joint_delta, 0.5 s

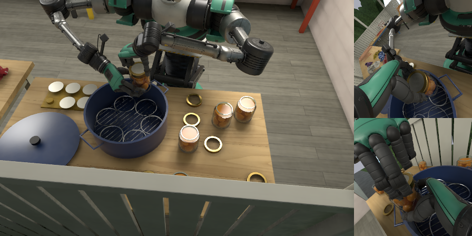R joints 91 77 -82 132 122 -29 22, 414 -42 161, -40 74 -54, 88 48 0, 72, tips 18 2 125, 23 89 125, 5 88 124, -10 43 56, -22 42 51. L joints 117 31 -78 104 125 -75 -41, 416 -42 241, -1 -1 -100, 43 90 -1, 65, tips 23 -4 125, 22 -86 125, 4 -82 125, -10 -43 56, -22 -42 51. Torso joints 101. Base. Camera 1028 268 854, -57 -14 -81, -27 96 2

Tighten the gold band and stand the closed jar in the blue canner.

R500492505490516484486506t500497500i500503500m500503500r500500500l501499501 L498495502496506491488484t486461493i501519498m502516496r500500500l501501500 B500500500
